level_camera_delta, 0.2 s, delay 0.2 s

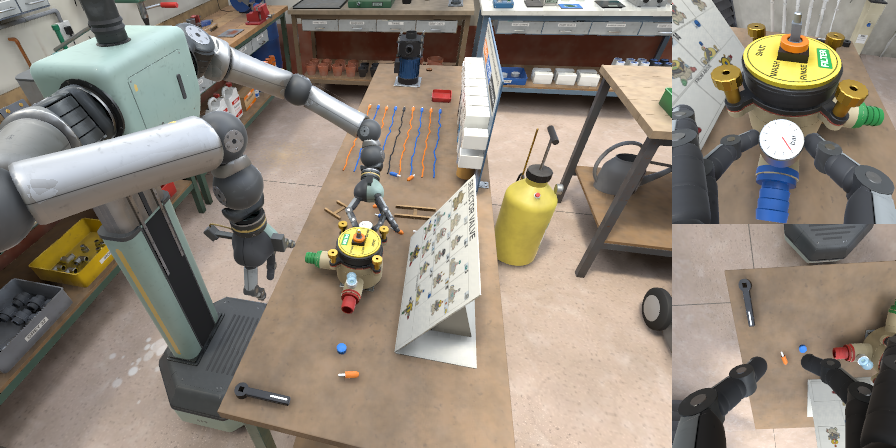R -166 567 488, 1 100 0, 21 0 98, 32, tips 0 -26 145, 23 98 133, 0 24 147, -23 103 129. L 50 745 850, -15 49 -86, -99 0 17, 41, tips 0 28 144, 23 -88 141, 0 -30 147, -23 -93 137. Base. Camera 857, -3 65 76, 100 5 0

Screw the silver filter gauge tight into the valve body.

R500500499500500500501t500500500i500505495m500500500r500499500 L497499497499437502502t500501500i500490492m500500500r500492494 B500500500
